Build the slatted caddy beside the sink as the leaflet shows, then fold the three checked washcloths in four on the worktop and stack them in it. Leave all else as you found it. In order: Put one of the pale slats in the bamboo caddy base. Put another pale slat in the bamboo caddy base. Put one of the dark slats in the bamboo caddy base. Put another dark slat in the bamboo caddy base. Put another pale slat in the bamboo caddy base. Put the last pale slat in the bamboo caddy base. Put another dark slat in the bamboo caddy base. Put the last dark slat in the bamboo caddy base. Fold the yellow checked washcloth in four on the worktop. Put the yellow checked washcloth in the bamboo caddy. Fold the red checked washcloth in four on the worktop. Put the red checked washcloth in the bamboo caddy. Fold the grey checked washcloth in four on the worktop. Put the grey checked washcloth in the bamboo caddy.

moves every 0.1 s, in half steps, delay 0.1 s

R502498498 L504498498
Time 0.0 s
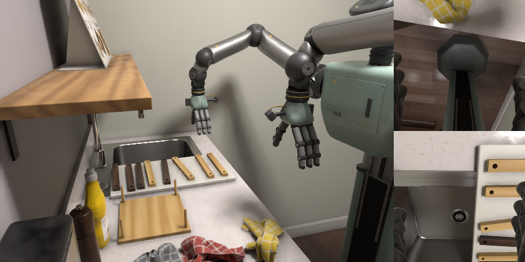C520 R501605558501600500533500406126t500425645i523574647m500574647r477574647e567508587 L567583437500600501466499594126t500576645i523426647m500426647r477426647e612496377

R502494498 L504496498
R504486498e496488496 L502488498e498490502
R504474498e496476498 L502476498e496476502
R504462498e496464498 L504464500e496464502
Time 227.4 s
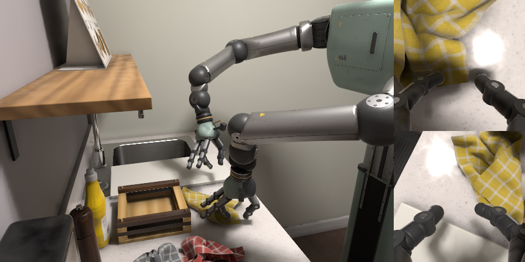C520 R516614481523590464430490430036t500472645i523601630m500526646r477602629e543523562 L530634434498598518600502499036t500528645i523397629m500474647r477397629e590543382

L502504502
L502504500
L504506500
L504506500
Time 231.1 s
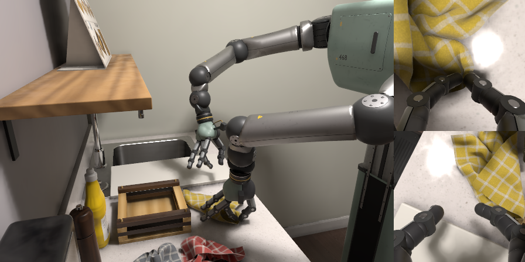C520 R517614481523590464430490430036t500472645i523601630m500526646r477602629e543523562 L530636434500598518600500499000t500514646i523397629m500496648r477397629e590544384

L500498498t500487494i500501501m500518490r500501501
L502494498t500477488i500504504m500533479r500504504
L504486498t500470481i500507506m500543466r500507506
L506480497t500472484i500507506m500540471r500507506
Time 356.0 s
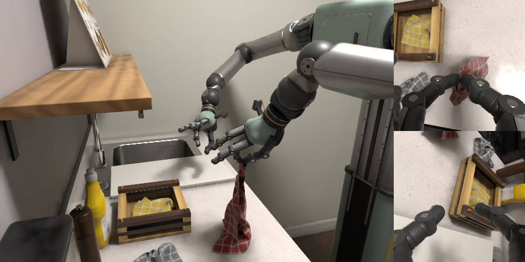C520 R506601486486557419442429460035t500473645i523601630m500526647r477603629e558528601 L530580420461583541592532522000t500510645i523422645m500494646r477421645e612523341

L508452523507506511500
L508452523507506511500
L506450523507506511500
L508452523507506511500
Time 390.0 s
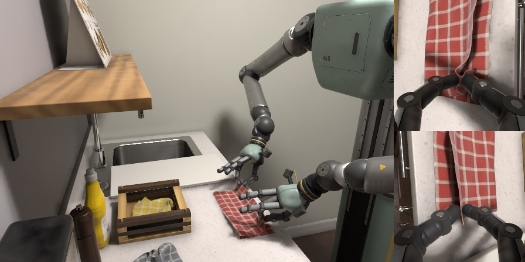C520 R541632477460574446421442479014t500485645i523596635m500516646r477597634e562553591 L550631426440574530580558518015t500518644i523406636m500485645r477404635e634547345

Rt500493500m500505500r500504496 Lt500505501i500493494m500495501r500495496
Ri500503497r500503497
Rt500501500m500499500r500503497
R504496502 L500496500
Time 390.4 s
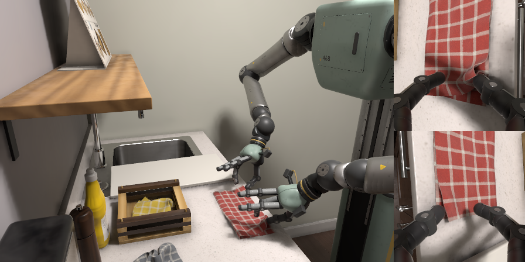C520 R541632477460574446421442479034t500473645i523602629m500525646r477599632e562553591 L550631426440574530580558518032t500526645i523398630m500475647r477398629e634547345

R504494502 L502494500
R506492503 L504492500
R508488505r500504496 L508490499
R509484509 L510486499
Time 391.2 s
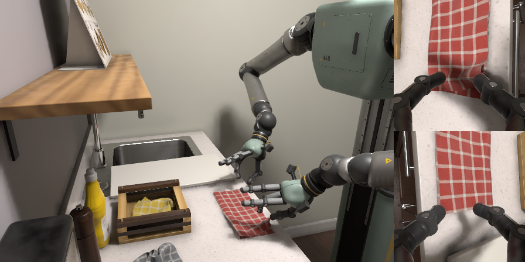C520 R543628479461574446421443479032t500474645i523602629m500524646r477600632e562549594 L552627426441575530581556517032t500526645i523398629m500476647r477397629e635543343

R497472514501494492500 L504474496499512486500
R495472516501492490500 L502474496498516482500
R490470519501490488500 L501474494496518480500e454474496
R486470521501490488500 L498476496496518480500
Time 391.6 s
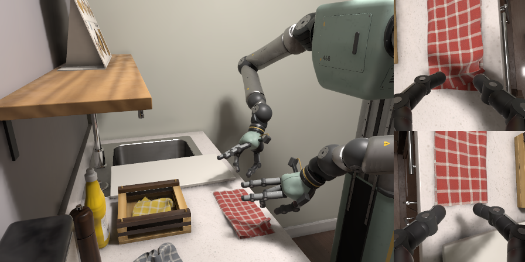C520 R542622482467577445419447475032t500474645i523602629m500524646r477600632e561542597 L553621425451580534587549509032t500526645i523398629m500476647r477397629e632538341

R479470530503490490500 L496482500494520481500
R474472540503486490500 L494486503491522483500
R468472545501484490500 L491490507491522487500
R459472551501484490500 L487492507489524491500
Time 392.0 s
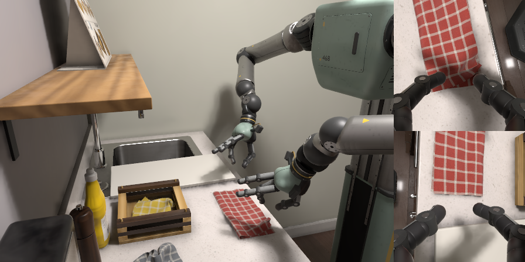C520 R538616488478580444417454468032t500474645i523602629m500524646r477600632e560532602 L552618425468587537593537494032t500526645i523398629m500476647r477397629e622535342

R457472554501482490500 L487494509487524491500
R455472556499482490500 L485496509487524491500
R455474556499482492500 L485498511487524493500
R457474554501482492500 L487498511489524493500
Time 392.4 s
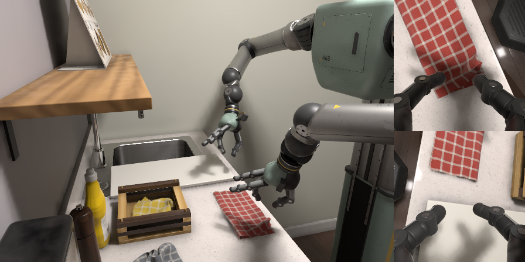C520 R529610500491581442419460457032t500474645i523602629m500524646r477600632e563523606 L549617426480592534592529475032t500526645i523398629m500476647r477397629e609535346

R457474554501482492500 L487496509489526493500
R455474554501482492500 L487496509487524493500
R459476551501484492500 L487496509487522493500
R464478545501486492500 L489498509489520493500e445484531
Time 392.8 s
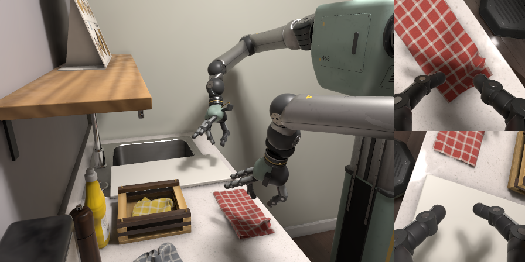C520 R519605512504581441423465447032t500474645i523602629m500524646r477600632e563519607 L546616429491596528587521456032t500526645i523398629m500476647r477397629e597535351

R471482536501488494500 L492498505492516495500e454476524
R482486522500492496500e481492488 L496498504494512495500e467478515
R493490511502496496500 L500498500
L502496498498502500500
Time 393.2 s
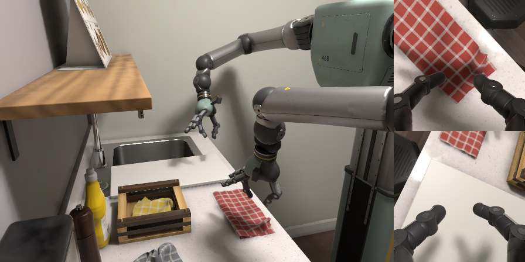C520 R512601521513580442426469440032t500474645i523602629m500524646r477600632e559516606 L544616431499597522581514444032t500526645i523398629m500476647r477397629e587531357

R502498498500498500500 L504498498
hold
hold
hold
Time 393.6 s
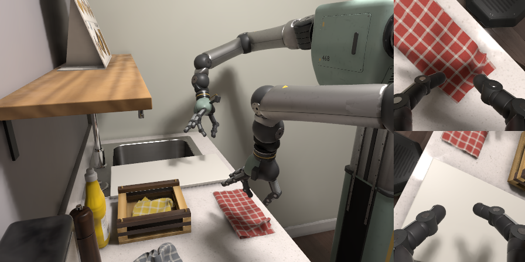C520 R512600521514580442427469439032t500474645i523602629m500524646r477600632e559516605 L544616430499598522581514443032t500526645i523398629m500476647r477397629e587530357

hold
L502500496
hold
hold
R502500498
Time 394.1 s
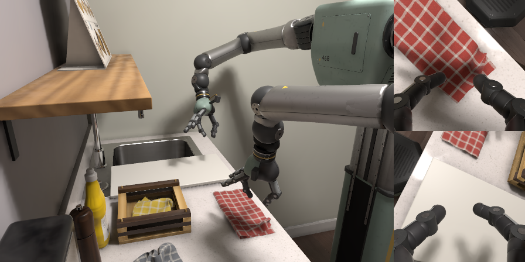C520 R512600521514580442427469439032t500474645i523602629m500524646r477600632e559517605 L544616430499598522581514443032t500526645i523398629m500476647r477397629e587531357

hold
R502498498 L502498498500502500500t500501500m500499500
L500500500500504500500
L500502504498508502500
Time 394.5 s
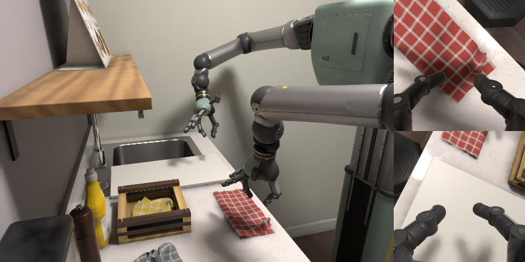C520 R512601521514580442427469439032t500474645i523602629m500524646r477600632e559517605 L544616430499598522581514442032t500526645i523398629m500476647r477397629e587530357

L497506510496514502500e475484516
L495508514494520501500e464476523
L492508517494524503500e463484529
L492512521492528503500
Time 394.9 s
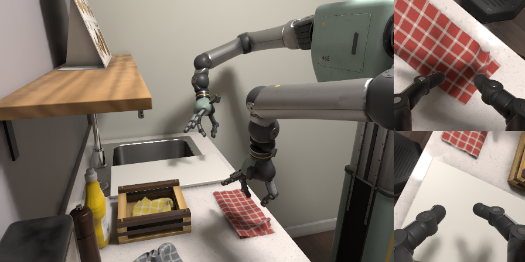C520 R512600521514580442427469439032t500474645i523602629m500524646r477600632e559517605 L543618433500598518573512433033t500527645i523398629m500475647r477397629e583528360

L490512521492530503500
L490512521492530503500e460486541
L492512519490530503500e458476542
L490512519490532505500e462484545
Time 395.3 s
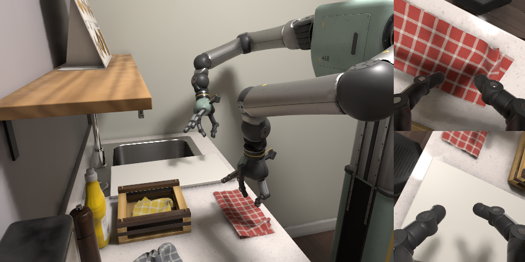C520 R512600521514580442427469439032t500474645i523602629m500524646r477600632e559517605 L540621438502599512556509418034t500527645i523398629m500475647r477397629e575526368

L490512519492530503500e468494543
L490512519492530503500
L492514519492528503500
L494514520494524503500
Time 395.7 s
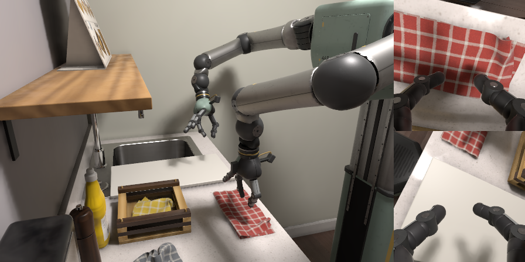C520 R512601521514580442427469439032t500474645i523602629m500524646r477600632e559517605 L538624442501600505536504407034t500527645i523398629m500475647r477397629e567524377

L495516516496518502500
L497518512496512502500
L499518510498506502500
L499516508
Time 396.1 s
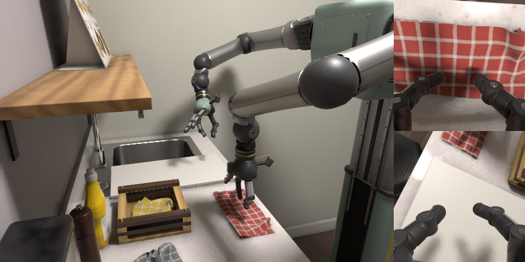C520 R512600521514580442427469439032t500474645i523602629m500524646r477600632e559517605 L536629446500600501524501403034t500527645i523398629m500475647r477397629e564526384

L500512502
L502508502
hold
hold
